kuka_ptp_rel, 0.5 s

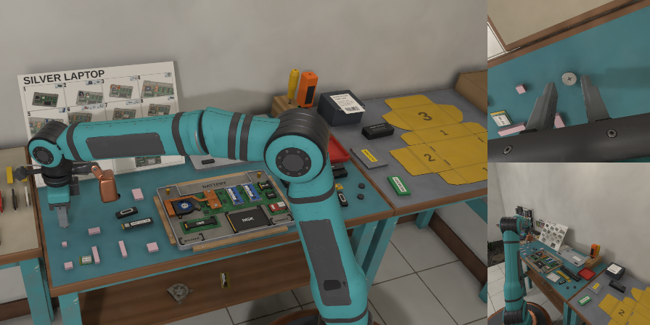R joints -48 17 92 0 71 153, 565 562 34, 0 0 -100, 97 -26 0, 31. Camera -431 733 994, 65 -45 -62, -50 -86 11

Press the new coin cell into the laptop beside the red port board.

PTP_REL {A1 -0.01, A2 0.35, A3 0.85, A4 0.00, A5 -1.21, A6 0.01}
